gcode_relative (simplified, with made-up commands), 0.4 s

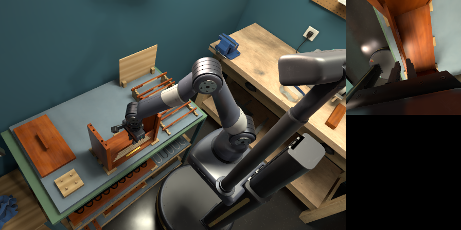R 375 338 160, 0 0 -100, 100 1 0, 18. Base. Camera -63 687 1146, 36 -49 -79, -65 -74 17

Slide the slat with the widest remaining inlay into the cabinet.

G91 G1 X12.0 Y-16.7 Z88.2
